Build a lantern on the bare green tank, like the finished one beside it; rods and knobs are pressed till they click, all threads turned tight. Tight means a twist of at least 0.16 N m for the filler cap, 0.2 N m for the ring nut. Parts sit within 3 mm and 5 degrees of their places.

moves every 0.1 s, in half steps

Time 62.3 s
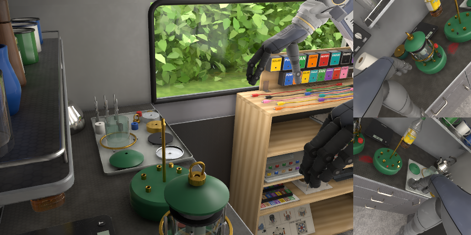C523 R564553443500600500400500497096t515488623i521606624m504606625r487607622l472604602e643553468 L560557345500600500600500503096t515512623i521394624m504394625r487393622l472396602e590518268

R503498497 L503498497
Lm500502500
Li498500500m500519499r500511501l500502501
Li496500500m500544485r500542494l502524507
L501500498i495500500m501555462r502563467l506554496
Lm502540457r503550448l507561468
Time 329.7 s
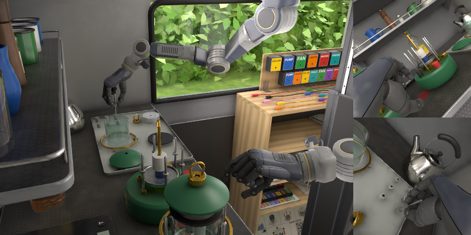C523 R441604536493600497412492453007t515535624i524557626m506556625r490540566l479539560e543565555 L533599395436577507576564492029t515484624i515423625m506456574r490460566l479461559e658567362

Rt500501500i500499500m501500500
Rt500507498i499496499m500499499r500500499l500500499
Rt501512496i499494498m500497498r500500497l501500497
Rt501511497i499494498
Ri499494498m500495498r500500497l501501497
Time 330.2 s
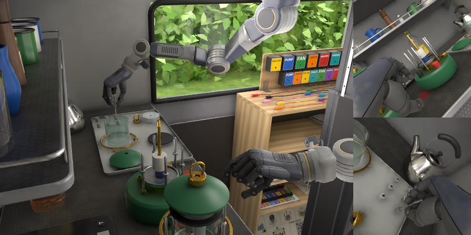C523 R441604536493600497412492453005t515536624i524556626m506556625r490540564l479539557e543565555 L533599395436577507576564492029t515484624i515423625m506456574r490460566l479461559e658567362

Rr500500497l501500497
Rr500500497l500500498
Rr500500497l500500498
hold
R503494499r500501497l500501498
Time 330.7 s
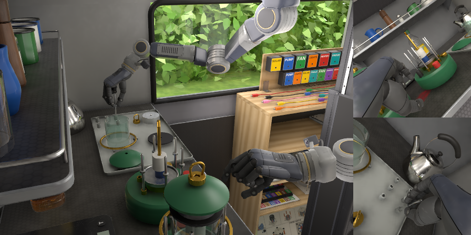C523 R441604536493600497412492453004t515536624i524556626m507555625r490540559l479539554e543565555 L533599395436577507576564492029t515484624i515423625m506456574r490460566l479461559e658567362

R503488499
R502480501
R502472501t502510497r499501498l500501499e498486510
R503476499
hold
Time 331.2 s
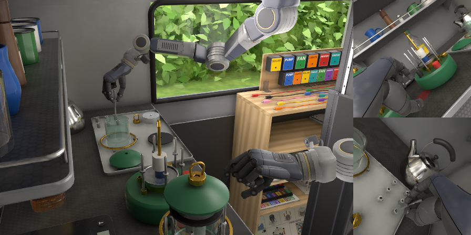C523 R441599536493600497412492453004t515536624i524556626m507555625r490542556l478541552e543563556 L533599395436577507576564492029t515484624i515423625m506456574r490460566l479461559e658567362

R503496499r500502499l500501499
hold
hold
R506472478
R507446455500496500500
R514434432500484500500
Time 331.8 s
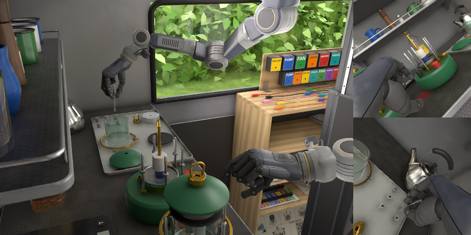C523 R442591530493600497413492451004t515536624i524556626m507555625r490543556l478542551e542562556 L533599395436577507576564492029t515484624i515423625m506456574r490460566l479461559e658567362

R520432413500474500500e476476500
R526438400500466500500e473476496
R529446393498462499500e467478489
R531456389498462499500e464484482
R534464388500462500500t502511497i498493498e463486476
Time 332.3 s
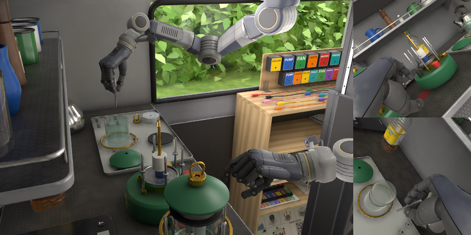C523 R450577500495600495434492425004t516536624i524556626m507555625r490543556l478542551e534556554 L533599395436577507576564492029t515484624i515423625m506456574r490460566l479461559e658567362

R536470387500462500500t502511496e462486472
R536476387500462500500i498493497e460486466
R536482387500462500500e457488458
R537486385498462499500e457488454
R537490385498462499500e458488448
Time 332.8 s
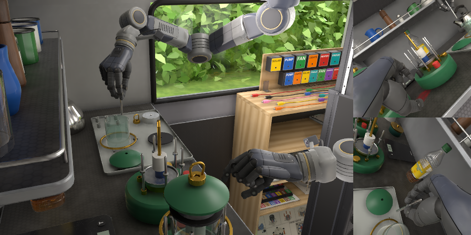C523 R460571468497600493466493406004t516536624i524556626m507555625r490543556l478542551e523552544 L533599395436577507576564492029t515484624i515423625m506456574r490460566l479461559e658567362

R537494385500464500500e459488441
R537498385500464500500t501512496e460488433
R539502386498462499500m499495497e463488428
R539508386498462499500i499492497e466488421
R536514387500462500500t501513496e471488414
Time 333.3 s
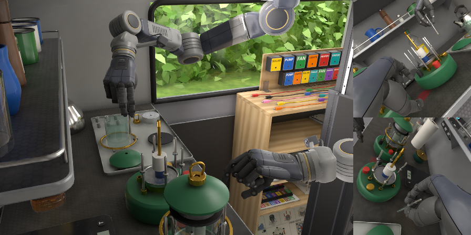C523 R469572439500600493499493400004t516536624i524556625m506555624r490543556l478542551e512549525 L533599395436577507576564492029t515484624i515423625m506456574r490460566l479461559e658567362

R534522392499464502500i498492497m500495498e477490410
R530528401499470502500e486494415
R524534419498480499500e494498427
R518538438498488499500
R510540465
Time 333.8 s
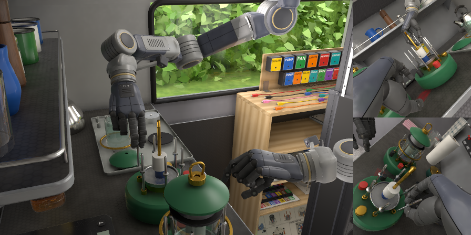C523 R477581414502600493523493403004t515537624i524556625m506555625r490543556l478542551e509547504 L533599394436577507576564492029t515484624i515423625m506456574r490460566l479461559e658567362

R503536488499500502500
R502522501
hold
hold
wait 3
R501498503
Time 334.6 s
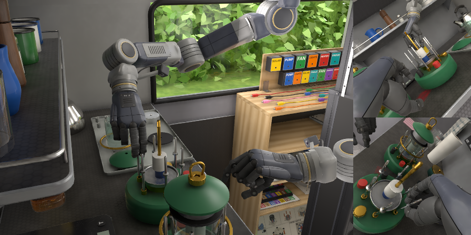C523 R477586412502600493524493403004t515537624i524556625m506555625r490543556l478542551e510550502 L533599395436577507576564492029t515484624i515423625m506456574r490460566l479461559e658567362

R500498504
hold
hold
hold
R502500501503500499500
R502502501505500498500
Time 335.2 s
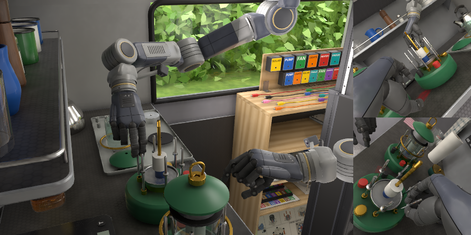C523 R477587412502600494523494403004t515537624i524556625m506555625r490543556l478542551e510549502 L533599395436577507576564492029t515484624i515423625m506456574r490460566l479461559e658567362

R504504502
R504504500
R502502501
R502502501
R502504501
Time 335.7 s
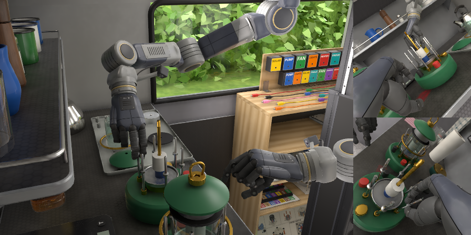C523 R477588412503600495524495403004t515537624i524556625m506555625r490543556l478542551e510549501 L533599395436577507576564492029t515484624i515423625m506456574r490460566l479461559e658567362

R502506501
R501504503
R503504503
hold
R502500501
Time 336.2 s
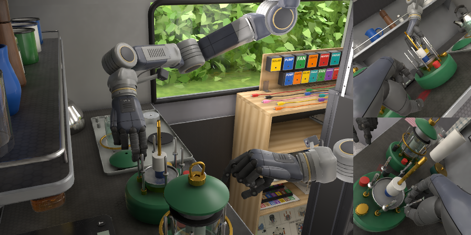C523 R477589412503600495523495403004t515537624i524556625m506555625r490543556l478542551e510550501 L533599395436577507576564492029t515484624i515423625m506456574r490460566l479461559e658567362

hold
hold
R501500503500498500500t501510497i499494498m500496498
R503500503500496500500t500503499i500498499m500499499
Rt500499500i500501500m500501500
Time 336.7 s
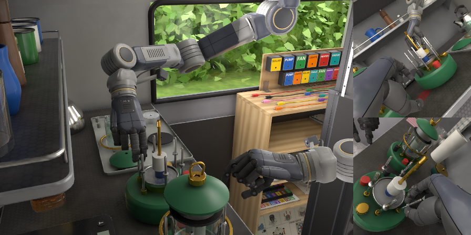C523 R477590412503600495525495403005t515536624i524556625m506555625r490543556l478542551e510550501 L533599395436577507576564492029t515484624i515423625m506456574r490460566l479461559e658567362

R502496501499502502500t500498500i499502500m500502500
R502484501t500497500i499503500m500503500
R501472503500502500500t500496500i500504500m500504500
R502458501t500493500i500509500m500509500r500498504l500498504
R502450501t500495500i500507500r500499503l500499503
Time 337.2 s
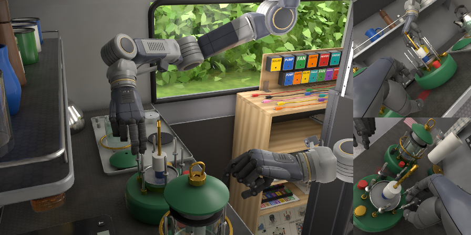C523 R477583412502600495524495403019t515529624i524564626m506563625r490542558l478541553e510548501 L533599395436577507576564492029t515484624i515423625m506456574r490460566l479461559e658567362

R499454506499500502500m500505501r500498507l501498505e491476505
R494462513r500499504l501500503e491478509
R486478520r500500504l500500503
R482492525r500500502l500500502
R490500517r500500502
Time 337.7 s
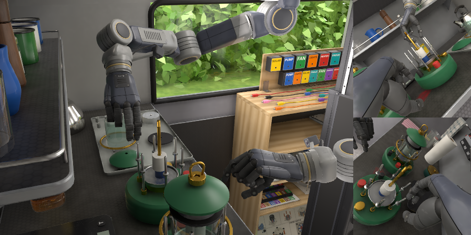C523 R473576416501600495523494403023t515528624i524566625m506566626r490541564l478540558e508544503 L533599395436577507576564492029t515484624i515423625m506456574r490460566l479461559e658567362

R499504506r500500502l500500501
R502506501r500500502l501500501
R502508501r500499501
R504516502
R503522503l500499501
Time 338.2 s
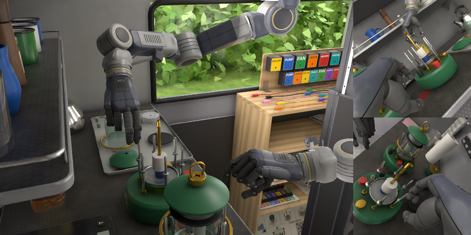C523 R473579416502600495524495403023t515528624i524566625m506566626r490540566l479540559e508545504 L533599395436577507576564492029t515484624i515423625m506456574r490460566l479461559e658567362

R500522504
R501520503
R504512502
hold
hold
Ri501503500
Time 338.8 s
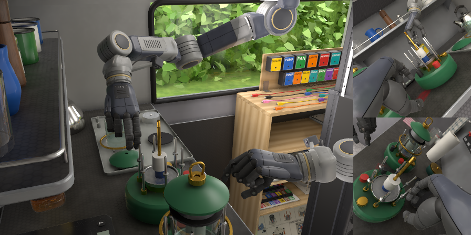C523 R473583417502600495523494403022t515528624i523564625m506566626r490540566l478539560e509547504 L533599395436577507576564492029t515484624i515423625m506456574r490460566l479461559e658567362

hold
Ri501504501
R503490499
R503480499i501505501
R504476500
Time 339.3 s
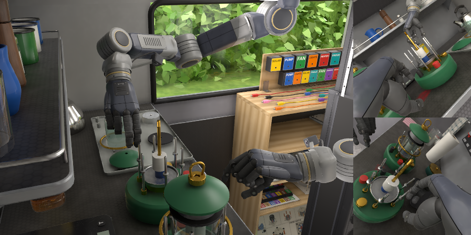C523 R473580417502600495524494403024t515528624i524568626m506566626r490540566l478539560e509547504 L533599395436577507576564492029t515484624i515423625m506456574r490460566l479461559e658567362

R504476502i500501500
R501476503i500498500
R499478502
R502486501
hold
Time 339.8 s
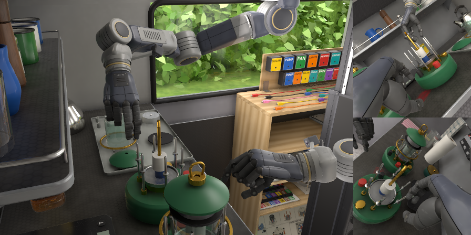C523 R473576417501600495524495403024t515527624i524567626m506566626r490540566l478539560e508544504 L533599395436577507576564492029t515484624i515423625m506456574r490460566l479461559e658567362

hold
hold
hold
hold
hold
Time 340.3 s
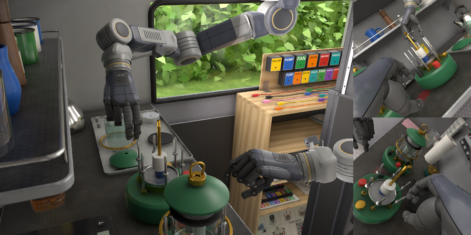C523 R473576417501600495524495403024t515527624i524567626m506566626r490540566l478539560e508544504 L533599395436577507576564492029t515484624i515423625m506456574r490460566l479461559e658567362

hold
hold
hold
hold
hold
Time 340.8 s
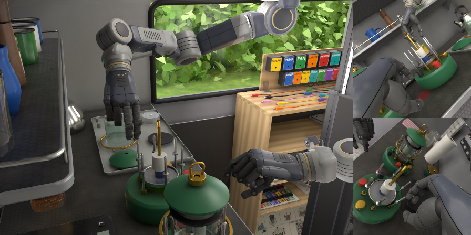C523 R473576417502600495524495403024t515527624i524567626m506566626r490540566l478539560e508544504 L533599395436577507576564492029t515484624i515423625m506456574r490460566l479461559e658567362

hold
hold
hold
hold
hold
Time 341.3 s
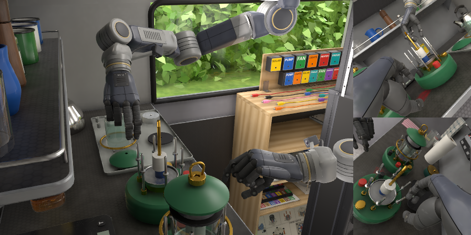C523 R473576417501600495524495403024t515527624i524567626m506566626r490540566l478539560e508544504 L533599395436577507576564492029t515484624i515423625m506456574r490460566l479461559e658567362

hold
hold
hold
hold
hold
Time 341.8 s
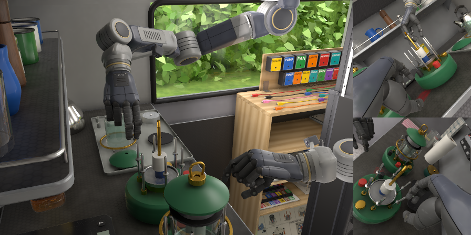C523 R473576417501600495524495403024t515527624i524567626m506566626r490540566l478539560e508544504 L533599395436577507576564492029t515484624i515423625m506456574r490460566l479461559e658567362

hold
hold
hold
hold
R502498501497500501500
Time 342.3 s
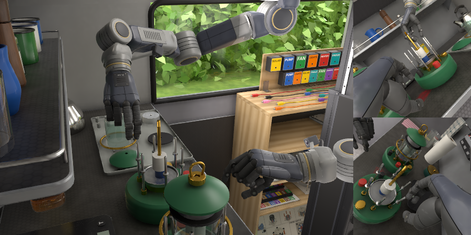C523 R473576417501600495524494403024t515527624i524567626m506566626r490540566l478539560e508544504 L533599395436577507576564492029t515484624i515423625m506456574r490460566l479461559e658567362

R500500500
R500504500
R502506501
R504506502
R502508501e500498500
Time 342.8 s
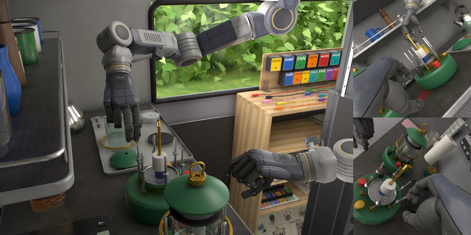C523 R473577416501600494524494403024t515527624i524567626m506566626r490540566l478539560e508545504 L533599395436577507576564492029t515484624i515423625m506456574r490460566l479461559e658567362

R501516503
R500522504
R502530505i500501500
R499536506
Ri500504501
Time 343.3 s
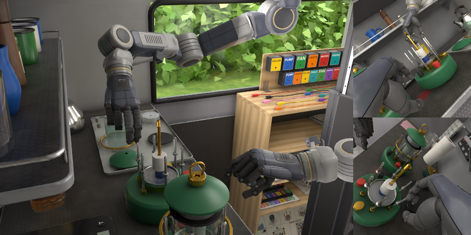C523 R474578416501600491523491403022t515527624i524563623m506566626r490540566l478539560e509546504 L533599395436576507576564492029t515484624i515423625m506456574r490460566l479461559e658567362

R498534508i500504502
Ri500505503
hold
R497530507i501506503
R498516505i501507503
R498498504i501507503
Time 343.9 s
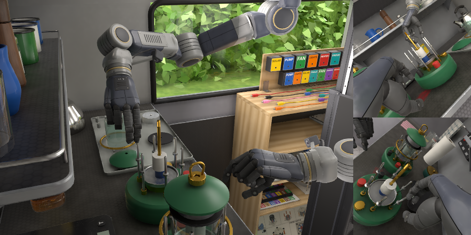C523 R473578416502600492524492403024t515527624i524567626m506566626r490540566l478539560e509546504 L533599395436577507576564492029t515484624i515423625m506456574r490460566l479461559e658567362

R499486502
R502478501
R506480501i500498499
Ri500496498
hold
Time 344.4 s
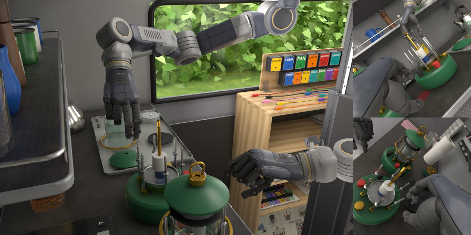C523 R473575416501600494524493403024t515527624i524567626m506566626r490540566l478539560e508544504 L533599395436577507576564492029t515484624i515423625m506456574r490460566l479461559e658567362

hold
hold
hold
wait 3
R502500501
hold
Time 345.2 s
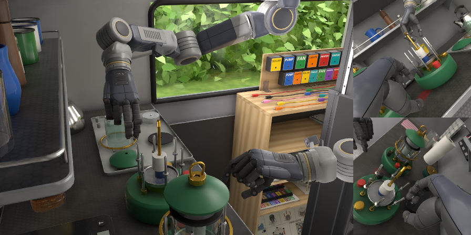C523 R473575416501600494524494403024t515527624i524566625m506566626r490540566l478539560e508544504 L533599395436577507576564492029t515484624i515423625m506456574r490460566l479461559e658567362

hold
Rt500499501i500502501m500500499
Rt499491502i498512503m499492494
Rt500477502i497525502m499479476
Rt500467499i494532498m500478460
Rt501470497i495526496m501489464
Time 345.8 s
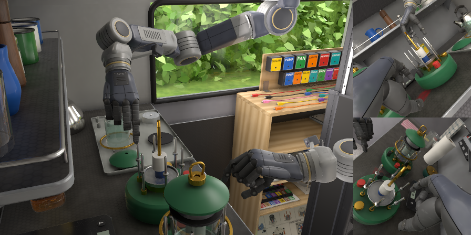C523 R473575416501600494524494403054t515500626i520596627m505543592r490540566l478539560e508544504 L533599395436577507576564492029t515484624i515423625m506456574r490460566l479461559e658567362

Ri494514496m501499476
Rm501500489
Rm500500494
hold
hold
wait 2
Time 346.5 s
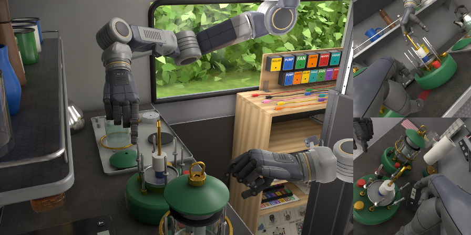C523 R473575416501600494524494403071t515488623i515605624m506544574r490540566l478539560e508544504 L533599395436577507576564492029t515484624i515423625m506456574r490460566l479461559e658567362

R494488528501506498500t500506502i500494502e497492521
R485478557502516496500t500509503i500489503m500500499l500500499
R476484581502532492500t500505501i500495501m500499500l501500500
R471498597503544488500t500505501i500494501m500500499
R469508602501552487500t499509502i500491502m500500497r500500497l500501498e521520580
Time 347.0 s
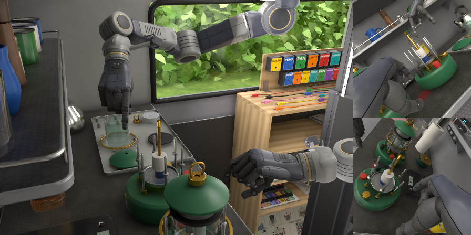C523 R468573433506600495501495400059t516496625i515597626m506543574r490540566l479539559e509546517 L533599395436577507576564492029t515484624i515423625m506456574r490460566l479461559e658567362

R469514600501554487500t499499500i500503500m500500501r500500501l500500501e528520579
R469520600500552487500t500496499m500500501r500500501l500500501e532522570
R470520599498552486500m500500502
R470524599498552486500
R470528599497552488500
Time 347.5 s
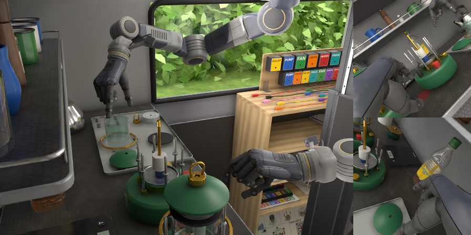C523 R459578460515598488450497413062t515494625i515599626m506544574r490540566l479539560e519553537 L533599395436577507576564492029t515484624i515423625m506456574r490460566l479461559e658567362

R473530598496552489500e543524546
R475532592493550490500e541522541
R479534579495542491500
R482534562496532494500
R487530542497518497500
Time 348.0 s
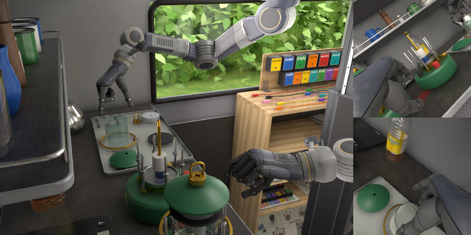C523 R452587483516596476418499442062t515494625i515599626m506544574r490540566l479539560e530560546 L533599395436577507576564492029t515484624i515423625m506456574r490460566l479461559e658567362

R494528528500508500500
R499516513
R503504503500500500500
hold
hold
hold
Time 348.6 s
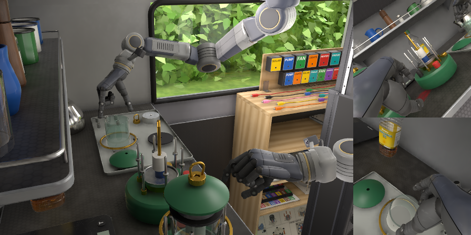C523 R451591487516596475417500445062t515494625i515599626m506544574r490540566l479539560e532562547 L533599395436577507576564492029t515484624i515423625m506456574r490460566l479461559e658567362

hold
hold
R503496499
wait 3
R503518499
R503534499502500501500
